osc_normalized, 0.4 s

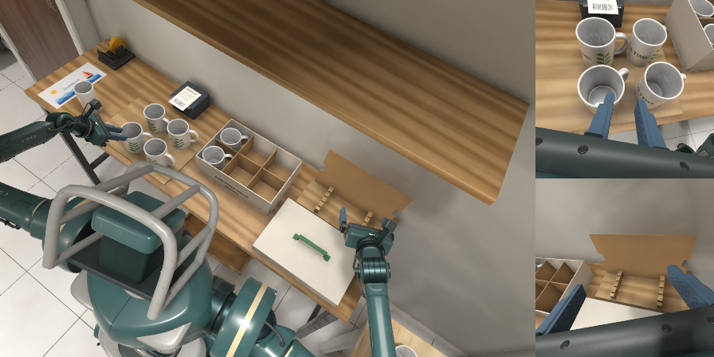R 455 -376 298, 85 22 -47, 25 -97 0, 110. L 412 466 154, 61 -31 -73, -45 -89 0, 28. Base. Camera -58 -225 1149, 49 14 -86, 45 -89 11

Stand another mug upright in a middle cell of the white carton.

[0.000, 0.000, 0.000, 0.000, 0.000, 0.000, -1.00, 0.186, -0.077, -0.292, 0.000, 0.000, 0.000, 0.48, 0.000, 0.000, 0.000]
